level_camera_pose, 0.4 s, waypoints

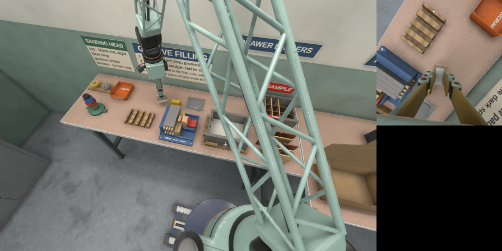R -162 678 638, 0 100 -2, -27 2 96, 24. Camera 760, 0 85 53, 100 0 0
R459670409500600498473502596024

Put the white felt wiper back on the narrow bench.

R459680409499600500474500596012
